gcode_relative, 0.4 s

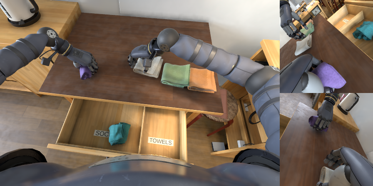R 519 6 887, -1 1 -100, 53 85 0, 50, tips 15 14 125, 21 79 125, 4 79 125, -13 80 122, -28 82 109. L 534 260 830, 0 0 -100, 12 99 0, 25, tips 15 -24 124, 21 -62 125, 4 -65 125, -13 -59 122, -27 -60 110. Base. Head 0 62. Camera 115 0 1397, 47 0 -88, 0 -100 0

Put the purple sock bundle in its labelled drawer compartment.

T1 G91 G1 X0.0 Y0.0 Z0.0 A0.0 B0.0 C0.0 S50.6
T2 G91 G1 X-10.2 Y-0.7 Z27.5 A0.0 B0.0 C0.0 S23.8
